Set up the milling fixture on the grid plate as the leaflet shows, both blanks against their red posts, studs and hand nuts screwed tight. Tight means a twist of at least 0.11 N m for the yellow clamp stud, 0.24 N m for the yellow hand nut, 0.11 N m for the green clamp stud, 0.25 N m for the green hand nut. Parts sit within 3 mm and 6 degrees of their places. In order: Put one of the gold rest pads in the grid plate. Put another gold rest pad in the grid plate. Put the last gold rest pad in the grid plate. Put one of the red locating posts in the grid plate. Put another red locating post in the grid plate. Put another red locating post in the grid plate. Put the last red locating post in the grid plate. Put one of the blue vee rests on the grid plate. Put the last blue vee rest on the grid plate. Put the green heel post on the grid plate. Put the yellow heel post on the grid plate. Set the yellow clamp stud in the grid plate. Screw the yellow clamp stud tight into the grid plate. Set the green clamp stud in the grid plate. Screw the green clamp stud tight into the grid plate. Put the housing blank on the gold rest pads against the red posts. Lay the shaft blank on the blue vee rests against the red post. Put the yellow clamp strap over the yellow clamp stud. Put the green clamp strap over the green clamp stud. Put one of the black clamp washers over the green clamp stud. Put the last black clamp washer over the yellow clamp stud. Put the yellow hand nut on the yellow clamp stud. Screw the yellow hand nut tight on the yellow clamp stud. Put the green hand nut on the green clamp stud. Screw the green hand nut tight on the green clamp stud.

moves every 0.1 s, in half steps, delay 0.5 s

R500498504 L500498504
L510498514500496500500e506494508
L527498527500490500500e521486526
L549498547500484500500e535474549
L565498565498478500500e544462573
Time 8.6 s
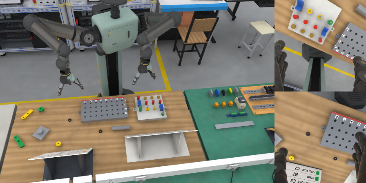C550 R399777492499600501586500551126t500425645i523574647m500574647r477574647e350687543 L521767510500600500414500448126t500576645i523426647m500426647r477426647e565687569

L572498573498474500500e542456585
L574498577500472500500e544470583
L574498575502472500500e548488579
L574498573502474500500e540488581
L574498573500474500500e538494583
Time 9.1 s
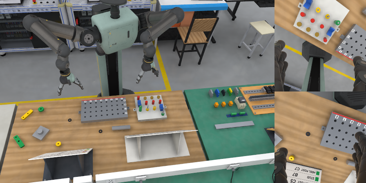C550 R399777492500600501586500552126t500425645i523574647m500574647r477574647e350687543 L529767517500600500419500441126t500576645i523426647m500426647r477426647e569684575

L574498575500472500500e542508585
L574500577500472500500e542518583
L576500576502472500500e538522583
L574498575502474500500e532526581
L574498573500474500500e524526584
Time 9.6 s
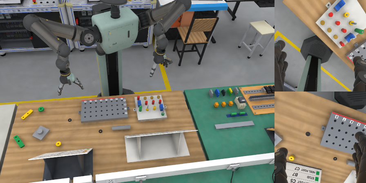C550 R399777492500600501586500551126t500425645i523574647m500574647r477574647e350687543 L549767537500600500437500422126t500576645i523426647m500426647r477426647e582677599

R500498502 L571498571500474498500e512514584
L569498569502474498500e508516576
L553498555502480498500e509522556
L537498537500486500500e507520536
L518498520500492500500
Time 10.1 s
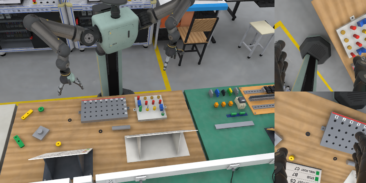C550 R399777492500600501586500551126t500425645i523574647m500574647r477574647e350687543 L569767557499600500460499409126t500576645i523426647m500426647r477426647e593682623

L506500508
L500500502502500498500
L498498502
hold
R500492502e500494498 L500492502e500494498
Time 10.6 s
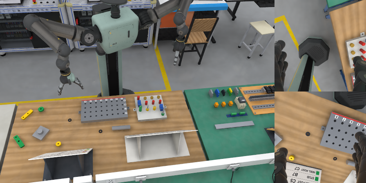C550 R399777492499600501586500551126t500425645i523574647m500574647r477574647e350687543 L583767571499600499477499403126t500576645i523426647m500426647r477426647e597688643

R500478502e500480498 L500480502e500480498
R500464502e500466498 L500464502e500464500
R498452502e502456500 L498452502e498456500
R498450504e502456502 L498450504e498456500
R500456504e500460498 L500456504e500460498
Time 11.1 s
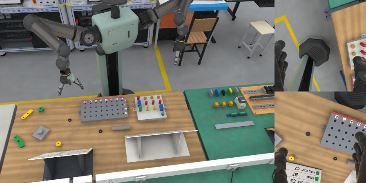C550 R399777492500600501586500551126t500425645i523574647m500574647r477574647e350687543 L584767571500600500478500402126t500576645i523426647m500426647r477426647e597688643

R500468502e500464494 L500468502e504464498
Re500478492 Le504478496
hold
hold
hold
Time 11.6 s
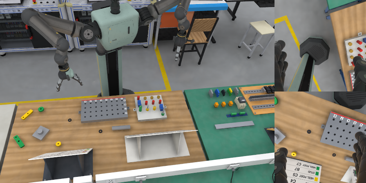C550 R399766492500600501586500551126t500425645i523574647m500574647r477574647e350678543 L584756571500600500478500402126t500576645i523426647m500426647r477426647e596679643

hold
hold
B500506496
R500498502 L500498502 B499515490
B499526483
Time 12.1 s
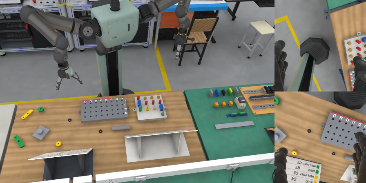C550 R399763491499600501586500551126t500425645i523574647m500574647r477574647e350673542 L584754571500600500478500402126t500576645i523426647m500426647r477426647e597674643

B499536477
B498546470
B498553465
B499560461
B499564458
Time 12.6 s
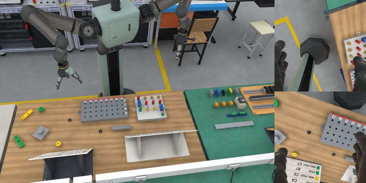C550 R399764495500600501587500550126t500425645i523574647m500574647r477574647e351673546 L585753570500600501476501403126t500576645i523426647m500426647r477426647e599674643

B499565458
B499566457
B499565457
B498563458
B498558462
